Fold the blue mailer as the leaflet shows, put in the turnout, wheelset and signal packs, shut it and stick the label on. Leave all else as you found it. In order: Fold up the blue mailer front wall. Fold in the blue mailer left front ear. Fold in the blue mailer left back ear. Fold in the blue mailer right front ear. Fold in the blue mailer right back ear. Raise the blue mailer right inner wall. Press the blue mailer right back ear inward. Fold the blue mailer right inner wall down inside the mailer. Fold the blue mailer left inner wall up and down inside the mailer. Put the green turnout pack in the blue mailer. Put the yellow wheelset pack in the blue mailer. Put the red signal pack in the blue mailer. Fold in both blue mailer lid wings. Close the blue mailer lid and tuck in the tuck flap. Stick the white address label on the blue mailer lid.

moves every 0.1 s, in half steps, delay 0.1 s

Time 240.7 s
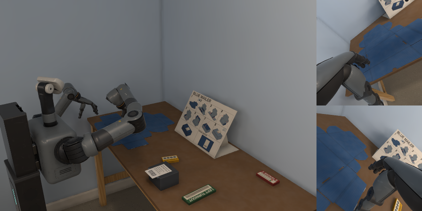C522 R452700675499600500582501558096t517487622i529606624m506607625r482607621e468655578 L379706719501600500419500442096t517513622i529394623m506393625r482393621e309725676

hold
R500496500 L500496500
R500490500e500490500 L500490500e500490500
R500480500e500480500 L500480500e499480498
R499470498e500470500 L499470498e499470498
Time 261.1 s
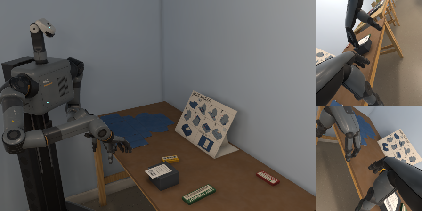C522 R446705590513599495548498588096t517487622i529606623m506607625r482607621e348654537 L420714617511599495410512541096t517513622i529394623m506393625r482393621e357690710

B500500586
B500500585
B500500584
B500500581
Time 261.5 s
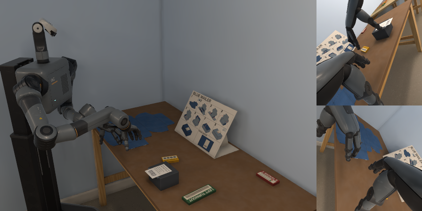C522 R459705621514599498524498597096t517487622i529606623m506607625r482607621e377654545 L426714641512599498402512517096t517513622i529394623m506393625r482393621e342690715

B500500579
B500500575
B500500572
B500500568
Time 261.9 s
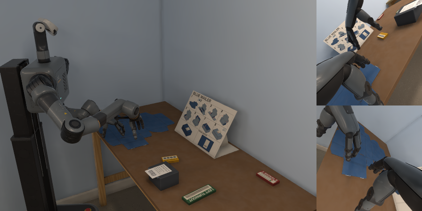C522 R463705652514599501500498600096t517487622i529606623m506607625r482607621e402654559 L427714664512599501401512493096t517513622i529394623m506393625r482393621e327690716

B500500564
B500500558
L500500497 B500500553
B500500548
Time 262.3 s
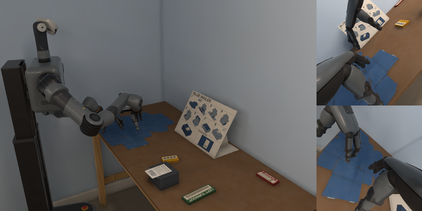C522 R462705677513599504481499598096t517487622i529606623m506607625r482607621e419654574 L424714682512599503404512474096t517513622i529394623m506393625r482393621e316690714

B500500543
B500500537
B500500530
R500500497 B500500524
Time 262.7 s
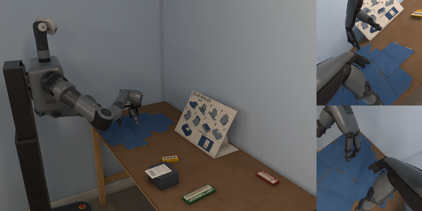C522 R458705694513599506468499595096t517487622i529606623m506607625r482607621e429654587 L419715694511599505408512462096t517513622i529394623m506393625r482393621e308690711

B500500518
B500500512
L502500499
hold
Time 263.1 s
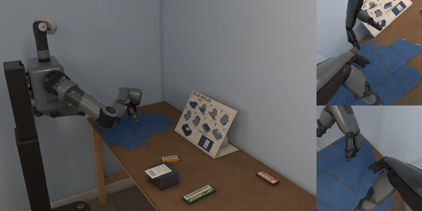C522 R455705701512599507463498593096t517487622i529606623m506607625r482607621e433654592 L417715699511599505411512457096t517513622i529394623m506393625r482393621e305690710

hold
hold
hold
hold
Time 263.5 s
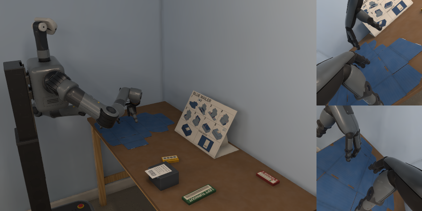C522 R455705701512599507463498593096t517487622i529606623m506607625r482607621e433654592 L417715699511599506411512457096t517513622i529394623m506393625r482393621e305690709

hold
Lm500513500r500505501
Lm500539491r502527499
Li500501500m500557469r505559479
Lm500547455r504559453
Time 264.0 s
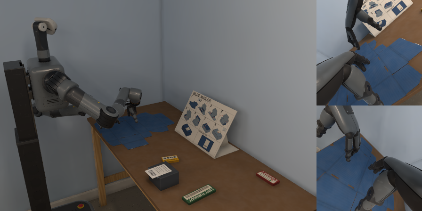C522 R455705701512599507463498593096t517487622i529606623m506607625r482607621e433654592 L417715699511599505411512457089t517513622i529394623m506420621r484411622e305690709

Lm500524461r502536449
hold
Lm500501492r500501488
Lr500500496
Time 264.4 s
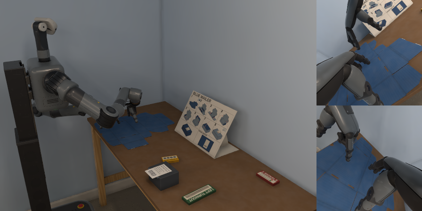C522 R455705701512599507463498593096t517487622i529606623m506607625r482607621e433654592 L417715699511599505411512457071t517513622i529395624m506456577r487460569e305690709

R507506510 L498506501t500496501i499509501
R528522537 L495522504t500490502i499515502e496500521
R539538558 L492536506500498500500t500489501i499516497e491498524
R529550568500498500500 L493540508t500488501i499513492
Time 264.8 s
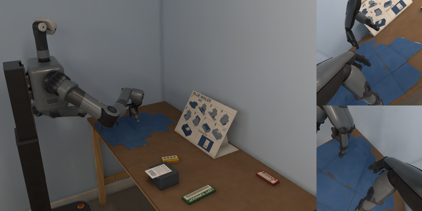C522 R459708706512599507463498593096t517487622i529606623m506607625r482607621e434655596 L416718699511599506411513457059t517506623i528406625m506456575r487460567e305690711

R507560558 L493540508500498500500t500489496i499512486
R473564528502498499500 L495540504500498500500t500488489i499509488
R449566499 L494540499t500488484i500503493
R437566480 L496540498500498500500t500491492i500501500
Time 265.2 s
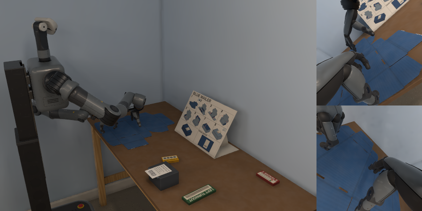C522 R457721716512599507461498592096t517487622i529606623m506607625r482607621e433660609 L416726700511599506411512455035t517490617i527422611m506456575r487460567e303689713

R446554476 L498534501t500492501i499509496m500500498r500500498
R471528485 L500518503t500500498i500501499m500501500r500501500
R492508496 L500506500t501495498i500504499m500500499r500500499
R500500500500498500500 L500500500t500502495i500495501m500500501r500500501
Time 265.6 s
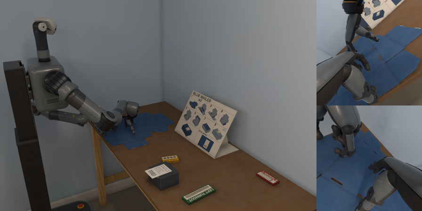C522 R448730712512599507461498592096t517487622i529606623m506607625r482607621e428665604 L415732700511599506412512455026t517483612i526426608m506456574r487460566e302689713

R500500500
hold
R500506500
R500520500
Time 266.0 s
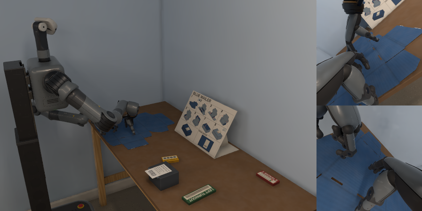C522 R449730712512599507461498592096t517487622i529606623m506607625r482607621e428665604 L415732700511599506412512455029t517485608i527423609m506456575r487460567e302689713

R499530498
R499528498
R500522500
R500516500
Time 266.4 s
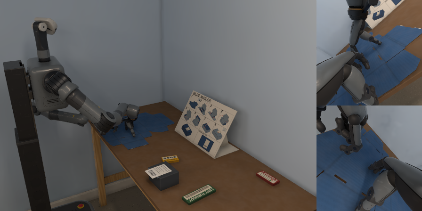C522 R448736712512599507461498592096t517487622i529606623m506607625r482607621e427667605 L415732700511599506412512455029t517485608i527423609m506456575r487460567e302689713

R502512499
R500512500
R500512500
hold
hold
